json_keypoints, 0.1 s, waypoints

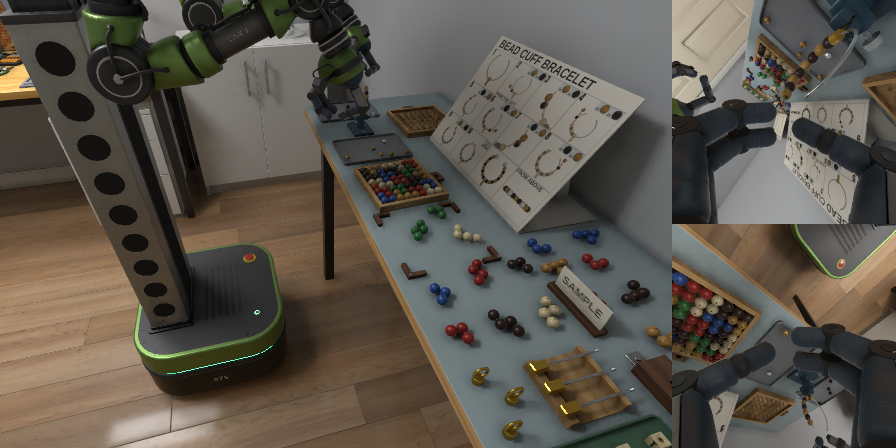R 398 -233 960, 0 22 -97, -74 65 15, 13, tips 0 -16 129, 12 14 130, -12 14 130. L 542 11 963, -4 -85 -53, 81 28 -51, 12, tips 0 15 130, 12 -15 131, -12 -13 130. Base. Camera 190 -990 1308, 20 75 -63, 97 -26 0
{"right": {"points": [397.3, -260.2, 1076.9, 409.6, -244.0, 957.6, 385.4, -222.6, 962.4], "thumb": [0.0, -15.5, 129.2], "index": [11.5, 14.2, 130.4], "middle": [-11.5, 14.2, 130.4]}, "left": {"points": [546.8, 112.5, 1026.9, 555.4, 15.4, 955.2, 529.5, 6.4, 971.3], "thumb": [0.0, 15.2, 129.6], "index": [11.5, -14.6, 131.2], "middle": [-11.5, -12.9, 130.3]}, "base": [0.0, 0.0, 0.000]}

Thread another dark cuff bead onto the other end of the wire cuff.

{"right": {"points": [421.6, -143.0, 1075.5, 434.3, -128.7, 956.0, 409.4, -108.9, 960.0], "thumb": [0.0, -15.8, 129.3], "index": [11.5, 14.4, 130.2], "middle": [-11.5, 14.4, 130.2]}, "left": {"points": [539.4, 210.5, 1056.4, 549.5, 119.5, 977.2, 523.7, 108.5, 993.0], "thumb": [0.0, 15.4, 129.6], "index": [11.5, -14.9, 131.2], "middle": [-11.5, -13.2, 129.9]}, "base": [1.1, 0.2, 0.000]}
